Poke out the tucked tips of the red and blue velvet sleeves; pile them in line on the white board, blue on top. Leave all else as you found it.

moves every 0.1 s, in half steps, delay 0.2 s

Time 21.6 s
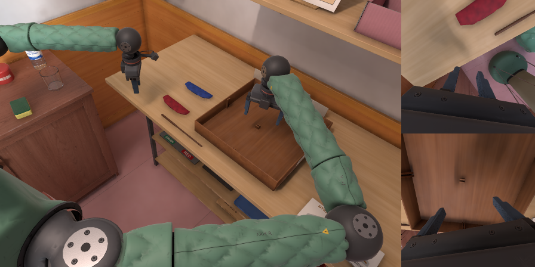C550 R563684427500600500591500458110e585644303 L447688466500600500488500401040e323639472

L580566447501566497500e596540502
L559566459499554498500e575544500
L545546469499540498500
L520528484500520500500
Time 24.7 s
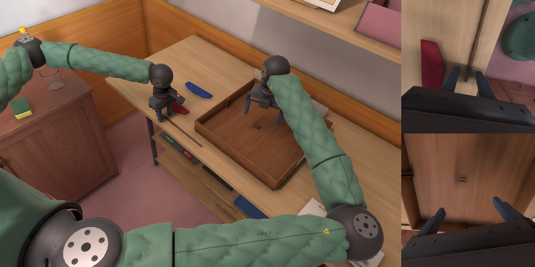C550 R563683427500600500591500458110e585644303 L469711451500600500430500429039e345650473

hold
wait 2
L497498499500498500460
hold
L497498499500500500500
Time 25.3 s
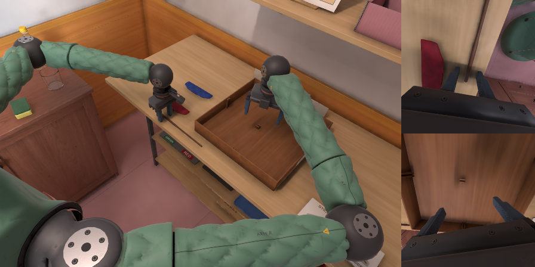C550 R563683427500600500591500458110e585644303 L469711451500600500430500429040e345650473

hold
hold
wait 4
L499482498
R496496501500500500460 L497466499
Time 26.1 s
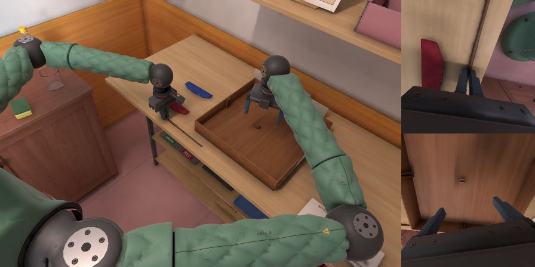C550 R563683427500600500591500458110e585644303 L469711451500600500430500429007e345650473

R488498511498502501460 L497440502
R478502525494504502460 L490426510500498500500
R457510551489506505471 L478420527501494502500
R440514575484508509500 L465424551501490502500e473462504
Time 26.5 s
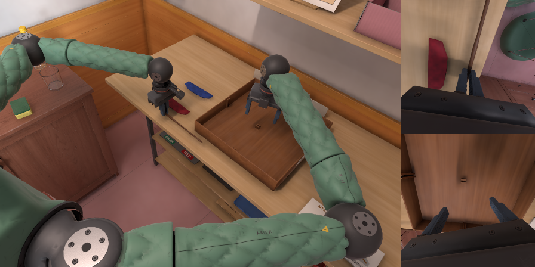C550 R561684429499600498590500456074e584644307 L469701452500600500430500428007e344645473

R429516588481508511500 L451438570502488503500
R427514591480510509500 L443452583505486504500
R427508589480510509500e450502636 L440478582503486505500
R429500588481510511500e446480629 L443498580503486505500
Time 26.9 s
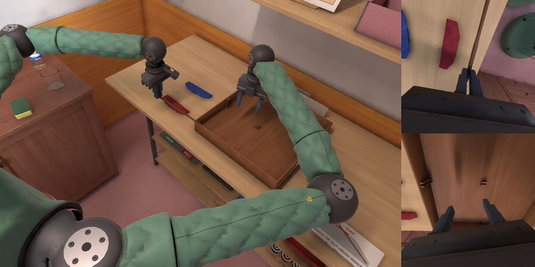C550 R548688447492599485587500451066e578646331 L460688465498600502436500423007e335638473

R427494591482510512500e438474632 L443522580503486505500e483508500
R427494591484512511500e431470630 L444540577505488504500e467520498
R427496591484510511500e420476628 L443538580504488502500e467522498
R429496590484510511500e412472626 L441522584504486502500e471514496
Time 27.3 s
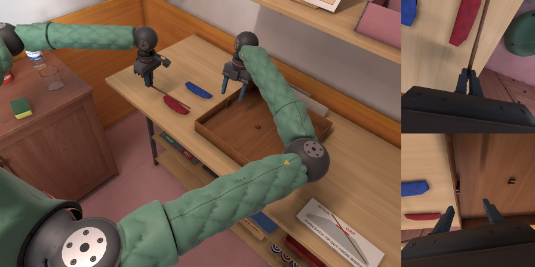C550 R534688465482594473583500445066e567641355 L449692482494600503444499417007e326638472

R429506590483510514500e404492624 L440508585503484505500e477508499
R430514589485510513500 L438500586503484505500e479504498
R431538584485510513500 L440498585503486505500e483504497
R435552579486510512500 L445498582503486505500e489504498
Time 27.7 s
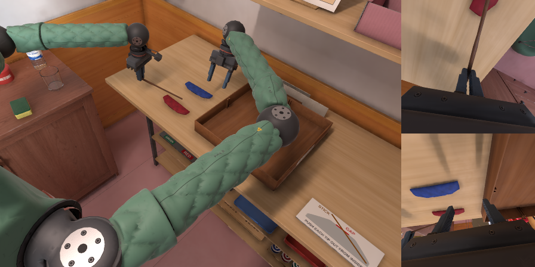C550 R519689485471588463579500439066e551637378 L437695500491599504453499412007e318639471

R451546560488508508500 L458496563503488505500e500504500
R465530541492504506500 L472492541e506502501
R485512517498502504500 L487494516503496501500
hold
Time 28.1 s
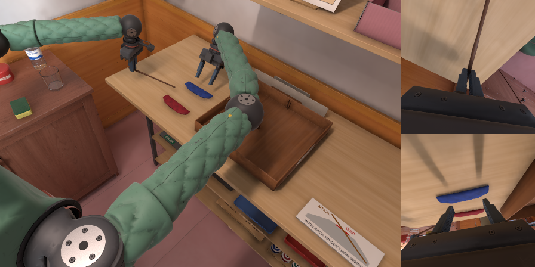C550 R509698499463582457576499435066e533644394 L428696514488599505460499408007e314638470

hold
hold
hold
hold
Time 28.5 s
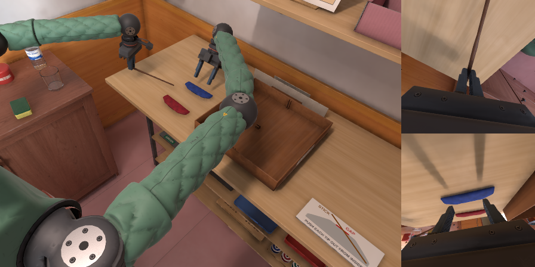C550 R508699499462582457575500434066e532645395 L427695514488599506461500408007e313638470

hold
L504496495
hold
hold
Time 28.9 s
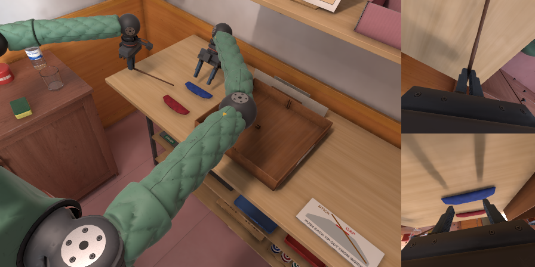C550 R508699499462582457575500434066e532645395 L427696514488599505461500408007e313638470

hold
hold
R493504490 L512500497
R488512482 L524502496
R482526474 L528502495
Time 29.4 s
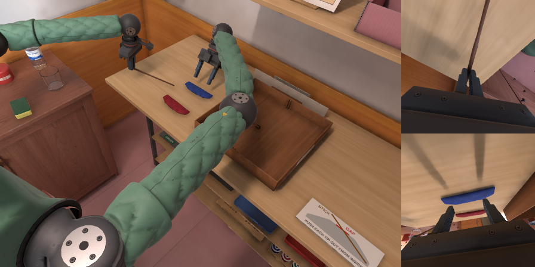C550 R508699499462582457575500434066e532645394 L427696514488599505461500408007e314638471

R480532470500502500500 L524500496
R484532477 L512500497
R488524486 L503498498
R485516493500506500500
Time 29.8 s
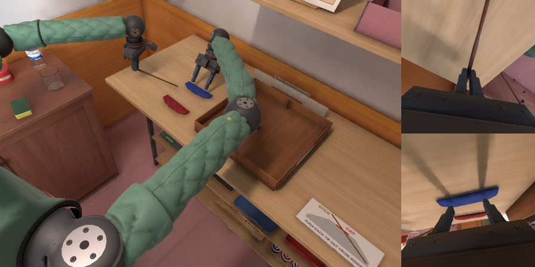C550 R505704495462582457575500434066e536648391 L432697514488599505461500408007e318639471

R481506494500514500500
R472500495500522500500
R469494497501528502500
R478486500501524502500
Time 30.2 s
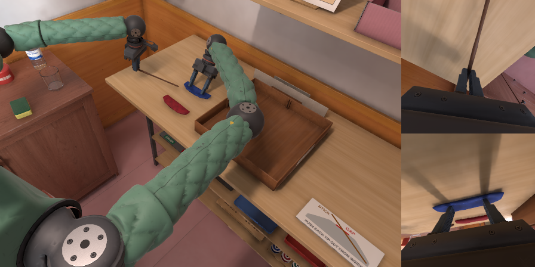C550 R501709493460582460571500429066e539651389 L432697514488599505461500408007e318639471

R498476504500514500490 L501500497
R521464505500504500490 L501510497
R536458500500502500490 L499522496
R556462476500500500460e511486488 L500530493
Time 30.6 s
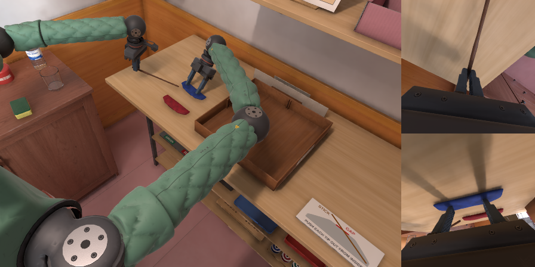C550 R498706494455582465560500420061e541650387 L432697514488599506461500408007e318639471

R564476451500500500460e529492475 L500528493
R559486448500500500460 L501520494
R542490459500500500465 L502510496
R520494479
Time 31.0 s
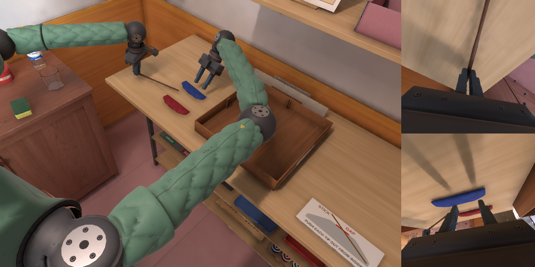C550 R509700489455582466560500420025e549646379 L432704513488599505461500408007e318642471

hold
hold
hold
R499496496
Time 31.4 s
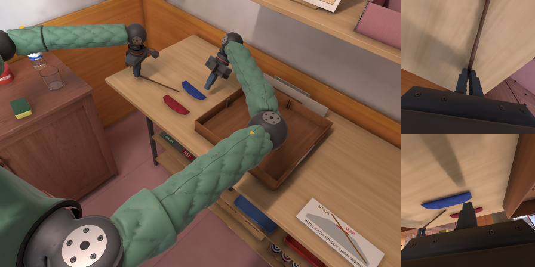C550 R513699485455582466560500420000e551646377 L432705513488599505461500408007e318642471

hold
hold
hold
hold
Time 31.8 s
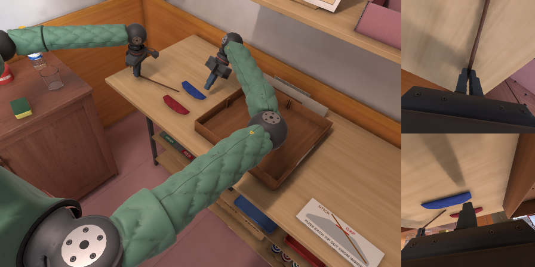C550 R513699485455582466560500420000e551646377 L432705513488599505461500408007e318642471

hold
R499496496
L498496497
R499494496
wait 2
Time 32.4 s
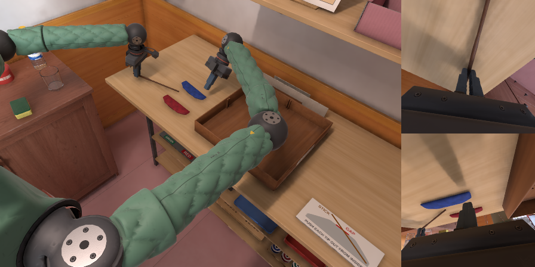C550 R513699485455582465560500420000e551646377 L432705513488599505461500408007e318642471

hold
R495508493501498502500 L502494499
R488520486501496502500 L506492498
R482532481500494500500 L514492500
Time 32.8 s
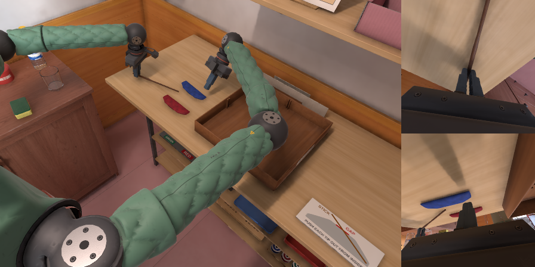C550 R512699485454582465560500420000e552646377 L432705513488599505461500408007e318642471

R482536481500494500500 L522494500
R485534486500494500500 L527496496
R494522492 L528496491
R498512497 L522496490
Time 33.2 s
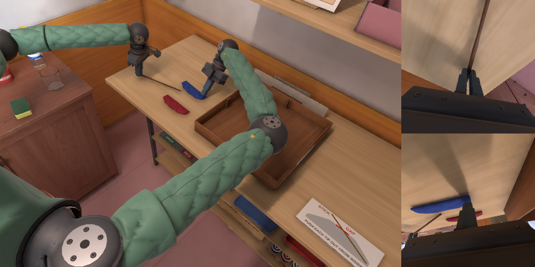C550 R509707482456582464564500423000e552650376 L436704513488599505461500408007e322642472

R501504497 L516496491
L508496494
hold
hold
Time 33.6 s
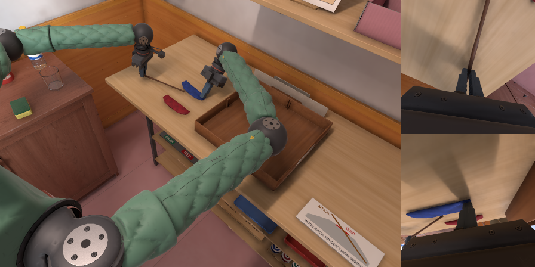C550 R509709481456582463564500423000e552651376 L440704512488599505461500408007e325643472

L502498496
R499500496 L505498497
L508498494
R501500497500502500500 L512496492e529500504
Re486506515 L514498493
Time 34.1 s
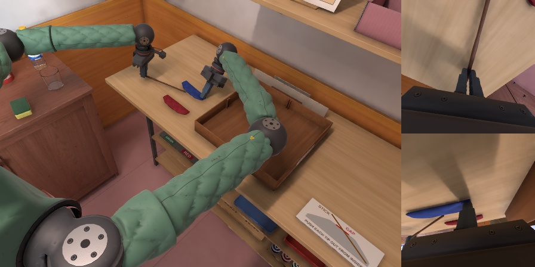C550 R509709481456582463564500423000e552651375 L441704512488599505461500408007e326643472

L516496491e531506503
L516494491
R498502497 L516502489
L519498492
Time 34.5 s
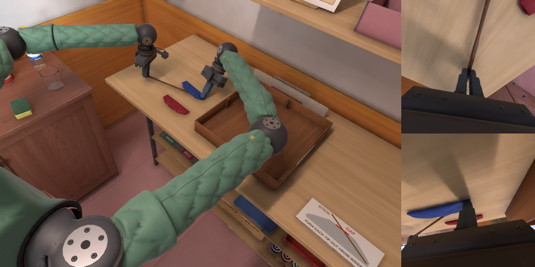C550 R509709481456582464563500423000e552651376 L444704510488599505461500408007e328642473

L519498492
L519498492
L519498489
L518498490
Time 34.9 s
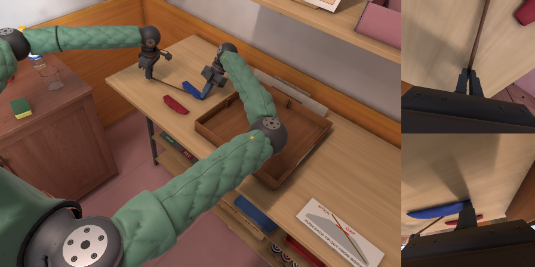C550 R509709481456582464563500423000e552651376 L448704509488599505461500408007e332642473

L513496494
L505496497
hold
hold
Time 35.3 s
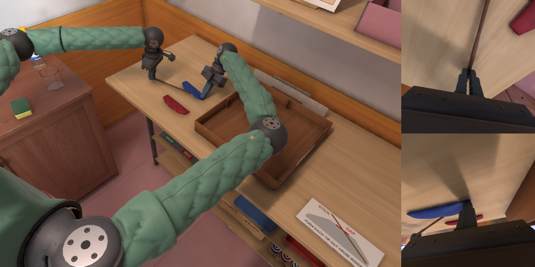C550 R509709481456582464563500423000e552651376 L451704508488599505461500408007e334643473

R498486501
R495472511
R480464528
R466470545
R454488553
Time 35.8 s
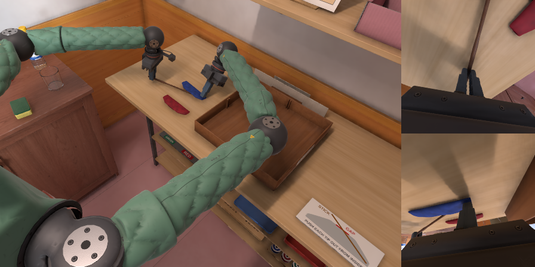C550 R509706483456582464563500423000e550649378 L451705508488599505461500408007e334643473

R455508551 L499498498
R468524532 L501498494500498500500
R486530512 L502500489499494498500
R497524499 L506502474499484496500
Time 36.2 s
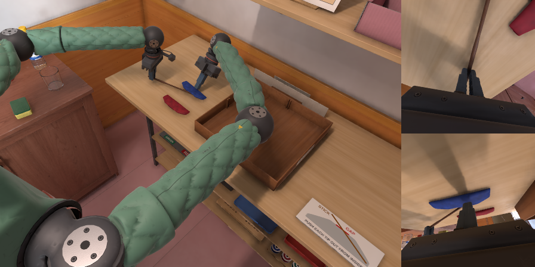C550 R500705494456582463563500423000e540650388 L450705508488599505461500408007e334643473

R501512497 L510506462497474492500
R499506496 L514508464497474492500
L516510474497480492500
R499506498 L519506492498494494500
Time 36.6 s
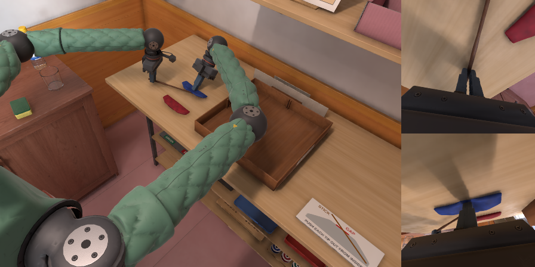C550 R499709494456582464563500423000e539652388 L452706502491600503474500404007e333645473

L519504506499508496500e527510501
L520502515501516497500e533502502
Re482508512 L526500516501520497500
L533498516499522498500
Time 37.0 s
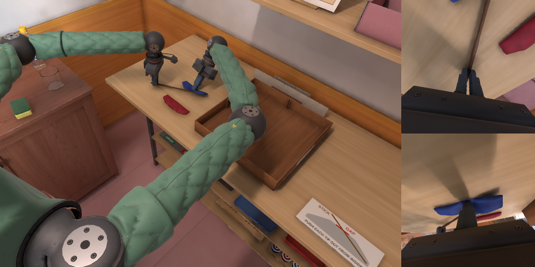C550 R499709495456582463563500423000e539652388 L456708502494600501475500403007e336646473

L540494516500524500500
L539500507500524500500
L537496501502520499500
L534496496502516499500
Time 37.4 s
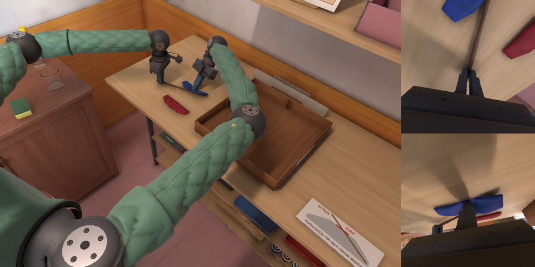C550 R499709495456582463563500423000e539651389 L463708505495600502460500409007e343646473

L532496490502512499500
L529496490500510500500
L526496489500508500500
L522498490500508500500
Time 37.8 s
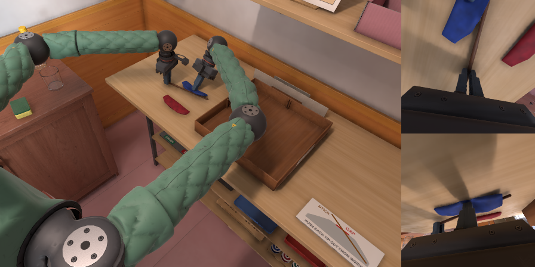C550 R499709495455582463563500423000e539651389 L469708505496600503451500413007e348646473

L516498491500506500500
hold
L503496498
hold
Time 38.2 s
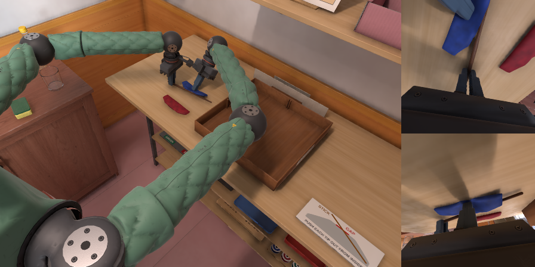C550 R499709495455582463563500423000e539651389 L474708503496600503446500416007e353646472

hold
L487498502
L473498506
L456496513
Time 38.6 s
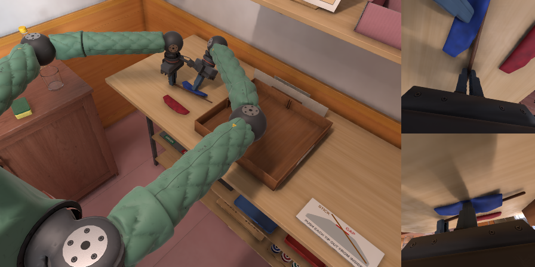C550 R499709495455582463563500423000e539651389 L474708503495600503446500416007e352646473

R498504497 L444496517
R499502496 L433494515501496502500e455500502
R501494497 L426490505502490503500
R509476492 L421480491503482505500
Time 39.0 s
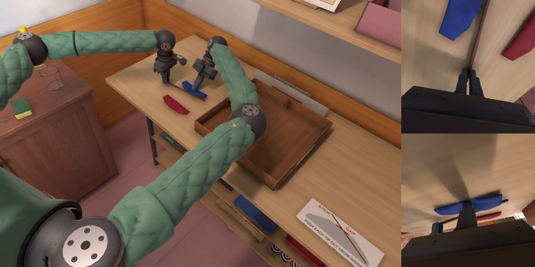C550 R499709495455582463563500423000e539651388 L463708507495600503446500416007e342646473

R522458483 L416476480503476508500
R544458465 L419472463504468509500
R561474451 L429474447502458511500e459490497
R561490451 L443478428502446511500e469490497
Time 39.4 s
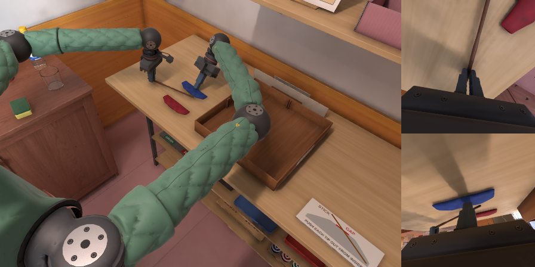C550 R504703492456582464563500423000e544648384 L446704503490599505461501408007e328643473

R546494464 L458478410501438512500
R522498480 L473480404498434511500
L485480408497436509500
L494484421498446508500
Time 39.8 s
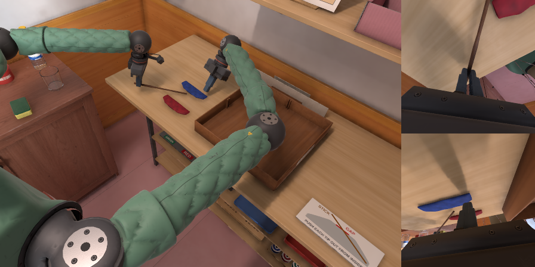C550 R513702484456582464563500423000e551648377 L437700487482598500501501400007e320641472

L502488443497462507500
L505492468498480504500
hold
hold
